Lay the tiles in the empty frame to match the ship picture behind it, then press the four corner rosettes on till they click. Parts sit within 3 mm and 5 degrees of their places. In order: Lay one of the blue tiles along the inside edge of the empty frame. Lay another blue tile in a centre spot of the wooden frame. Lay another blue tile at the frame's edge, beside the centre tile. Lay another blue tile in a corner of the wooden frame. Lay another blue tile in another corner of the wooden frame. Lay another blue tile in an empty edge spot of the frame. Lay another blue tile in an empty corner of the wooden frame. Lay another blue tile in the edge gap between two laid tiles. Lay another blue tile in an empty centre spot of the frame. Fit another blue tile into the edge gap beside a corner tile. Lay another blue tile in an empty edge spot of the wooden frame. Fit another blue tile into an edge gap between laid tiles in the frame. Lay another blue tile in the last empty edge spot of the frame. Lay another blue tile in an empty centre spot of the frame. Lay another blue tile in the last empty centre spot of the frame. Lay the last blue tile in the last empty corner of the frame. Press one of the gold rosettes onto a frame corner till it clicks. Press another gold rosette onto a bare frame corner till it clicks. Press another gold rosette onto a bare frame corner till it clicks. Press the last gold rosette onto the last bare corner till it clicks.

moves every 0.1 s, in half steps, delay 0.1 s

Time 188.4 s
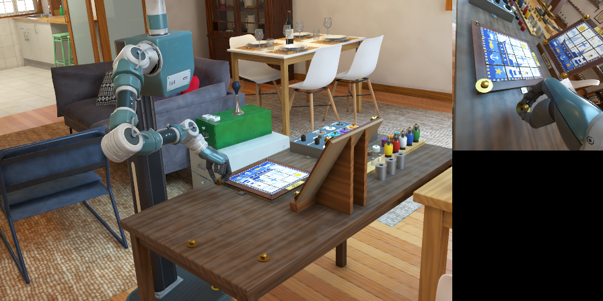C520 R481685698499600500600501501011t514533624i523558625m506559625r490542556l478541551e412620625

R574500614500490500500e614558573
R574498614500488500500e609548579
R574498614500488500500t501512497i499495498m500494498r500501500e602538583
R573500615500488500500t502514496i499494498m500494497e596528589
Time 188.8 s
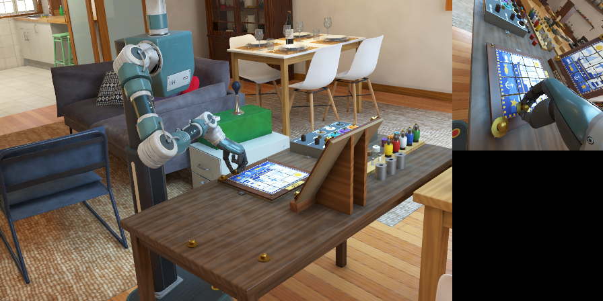C520 R496686720499600499600501509011t514533624i523558625m506559625r490542556l478541551e436632639

R574500614502488499500m500493497e591520593
R574498614501490497500e584512596
R573498612501490497500i499493498e577506600
R569500610500488500500t501514496e565502601
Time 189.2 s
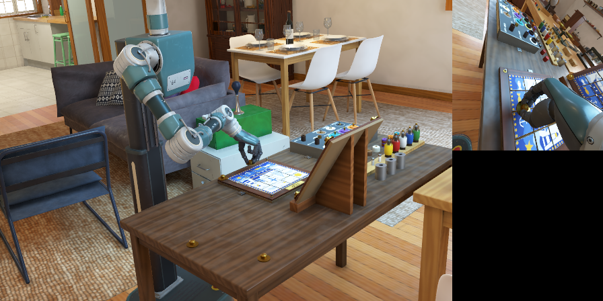C520 R511686742499600499599501516010t515533624i524558625m506559625r490543556l478541551e455637658

R567502602500490500500e537516605
R558504589500492500500e508528605
R545510574502492499500e502522588
R531516549e501510559
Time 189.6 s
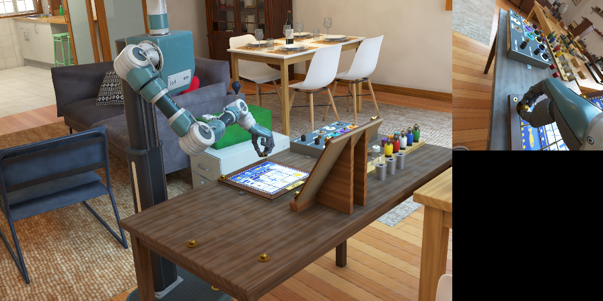C520 R524686762498600499597502523010t515534624i524558625m506559625r490543556l478541551e463640679

R516524523e494510531
R503522505e487512513
R497512499e491508504
R497502499499500498500e496502501
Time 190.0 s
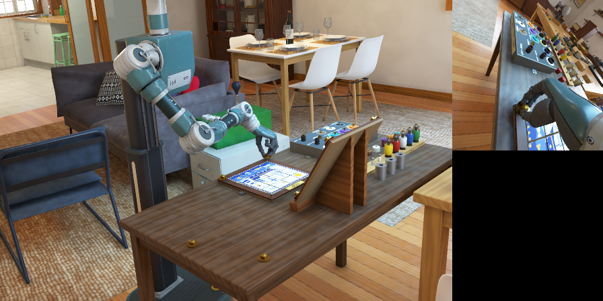C520 R527690767499600500597501525010t515534624i524558625m506559625r490543556l478541551e463642688

hold
hold
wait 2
R498500497
hold
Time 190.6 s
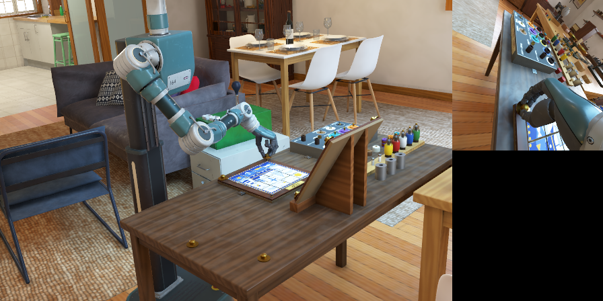C520 R527690767500600499597501525010t515534624i524558625m506559625r490543556l478541551e462642688

hold
R498498501
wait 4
R500502500
R500506500
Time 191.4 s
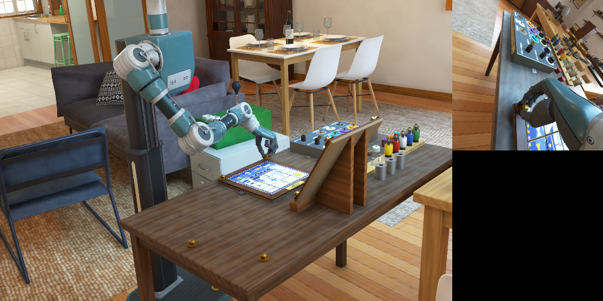C520 R527690766500600499597501525010t515534624i524558625m506559625r490543556l478541551e462642687

R498510501
R497512502t501513496i498493497m500494498
R498510501
hold
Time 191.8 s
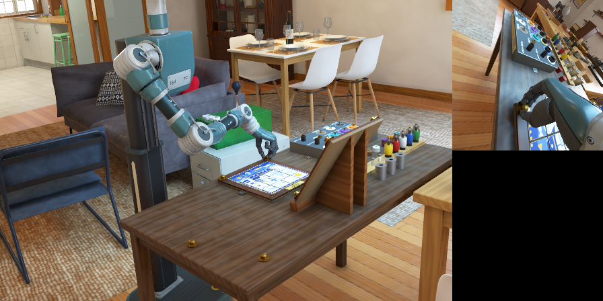C520 R527692766500600499597501525010t515533624i524557625m506559625r490543556l478541551e462643688

Rt501512497
Rt501513496
hold
R498506501t502520493i498490496m499491496
R497514499t502522492i498489496m499490496
R497522499
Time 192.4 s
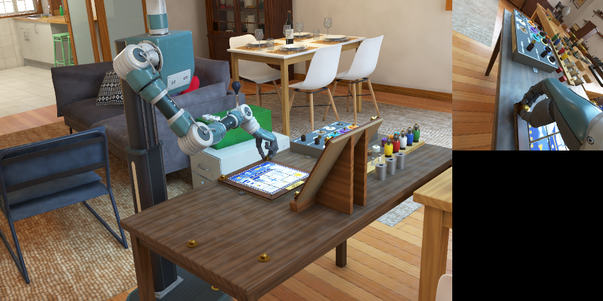C520 R527692766500600499597500525010t514533624i524557625m506559625r490543556l478541551e462643688

R499528498m500490496e487510506
R499530498t503523491i498492497m500489495e481514511
R497532499i498492497e478518510
Re481514508
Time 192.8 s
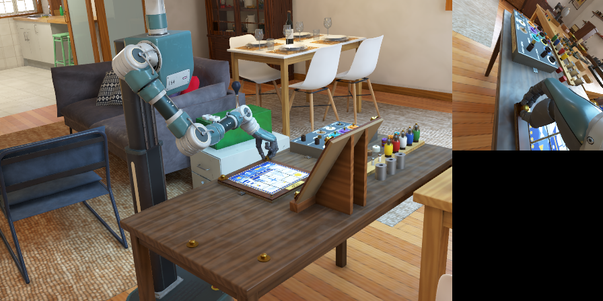C520 R527693767500600500597500525009t514532624i523555624m506557624r490543556l478541551e460644690

hold
hold
hold
R496518498
R496506498
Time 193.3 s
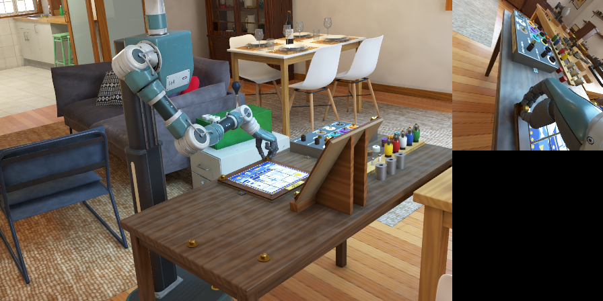C520 R527693767500600500597500525009t514532624i523555624m506557624r490543556l478541551e459645690

R496500498
R497496499
R497496499
hold
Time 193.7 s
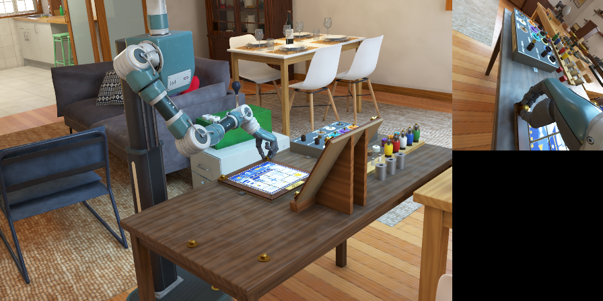C520 R527693766499600499597501525009t515533624i523556625m506558625r490543556l478541551e459645690

R498496501
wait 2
R498498501t501511497i499495498m500494498
Rt500501500i500499500m500499500
R498500501t500499500i500501500m500501500
Rt500499500i500502500m500502500
Rt500499499i500502499m500502499
R497498499t500498500i500503500m500503500
R497494499t500492499i500510500m500509499r500499502l500500502
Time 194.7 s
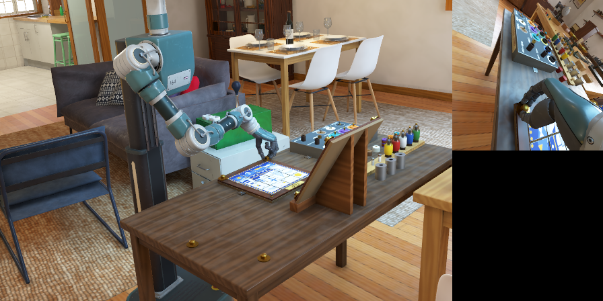C520 R527692766500600499597501525014t514531624i524559625m507561626r490543556l478541551e459645690

R498488497t500493500i500510501m500509500r500498506l500499503
R495474489m500506500r500499505l501498506
R487464473500498500500i500503500r500499503l501498505
R471470435500496500500r500500502l500500503
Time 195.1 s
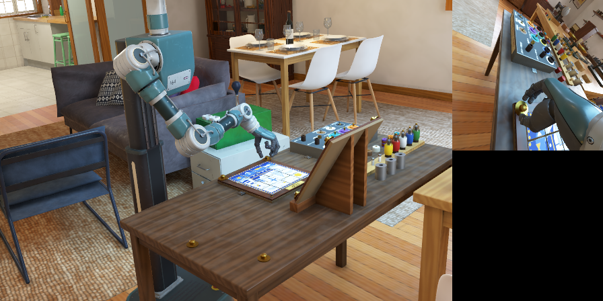C520 R527690766500600499597501525030t514524624i524569626m507570625r490541561l478540554e459645689

R456484399500494500500t501500500r500500502l500500502e463500395
R448494376500492500500r500500502l500500502e447494374
R444496371500492500500r500500502e438486373
R443500372500492500500r500500502e429478377
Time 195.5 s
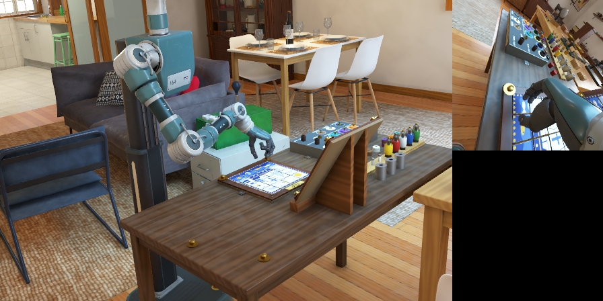C520 R520686748500600500596500528031t515523624i524569625m507570625r490541563l478539558e452645670

R444500374500492500500
R447500374498492501500
R447500374498490501500r500499501
R447500374498490501500e413434399
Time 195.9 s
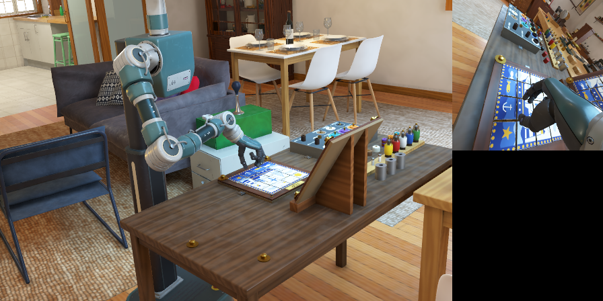C520 R508685722500600500594500534031t515524624i524569625m507570625r490541565l478539559e437639647

R445500375501492502500e411424408
R445500375501492502500e411416418
R447500374500492500500e411412429
R447500374498492501500
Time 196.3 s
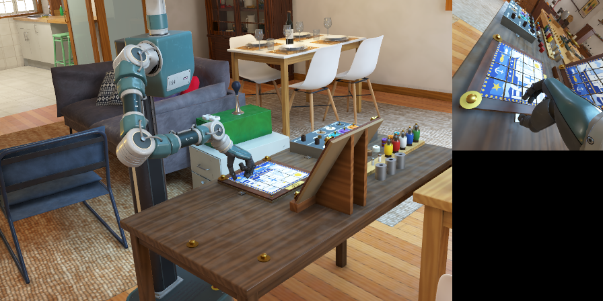C520 R498685697500600500592500539031t515524624i524569625m507570625r490540566l478539559e419625628

R447500374498492501500
R445500375500492500500
R445500375500492500500
R446500377501492502500
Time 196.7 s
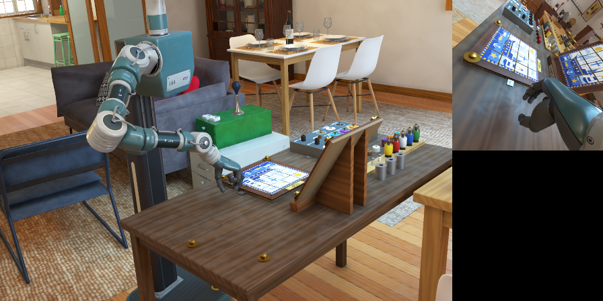C520 R487685671500600500589500545031t515524624i524569625m507570625r490540566l478539559e402606618

R450500379501492502500
R452498383500492500500
R450500387498492501500
R446500384498492501500
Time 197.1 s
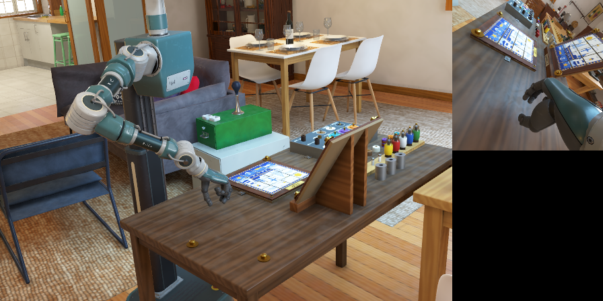C520 R477685646500600501587500549031t515524624i524569625m507570625r490540566l478539559e391592616

R447498382500492500500
R449500385500492500500
R455506393500492500500
R464516418500494500500
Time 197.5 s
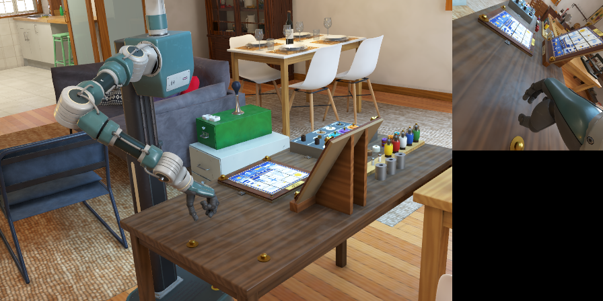C520 R466686622500600500585500553031t515524624i524569625m507570625r490540566l478539559e383588617

R476524446500496500500
R488522475
R494510492498498501500
R499500503
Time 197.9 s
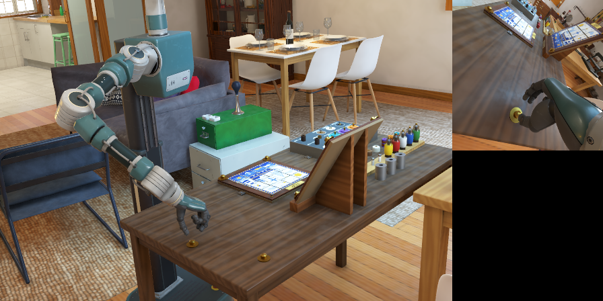C520 R461690609500600501583500556031t515524624i524569625m507570625r490540566l478539559e384591617

hold
hold
hold
hold
R502498503e509498496
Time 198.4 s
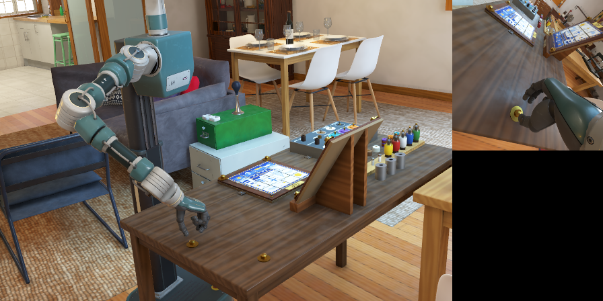C520 R461690609499600500583500556031t515524624i524569625m507570625r490540566l478539559e384591617

hold
R502498503
hold
hold
hold
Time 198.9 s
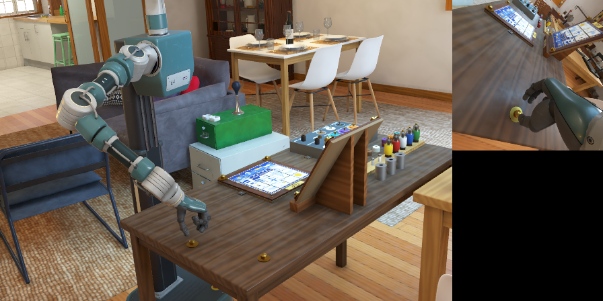C520 R461690609500600500583500556031t515524624i524569625m507570625r490540566l478539559e385590617

R493508497
R489518491
R490528492
R496530498
R499522503
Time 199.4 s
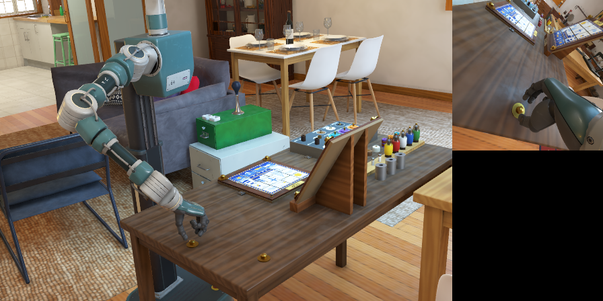C520 R459694607499600501583500556031t515524624i524569625m507570625r490540566l478539559e386593617

hold
hold
hold
R499502503t500505500i500495500m500494500
R499504503t500510500i500489500m500489500
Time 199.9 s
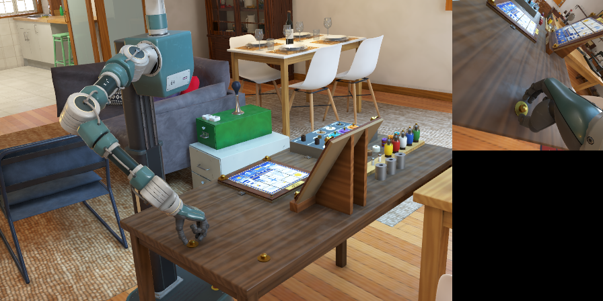C520 R459696607500600500583500556031t515524624i524569625m507570625r490540566l478539559e387593617

R499506503t500511500i500489500m500489500
R499506503t500509500i500495500m500494500
Rt500500501i500497500m500497500
R499502503t500502499i499497499m499497499
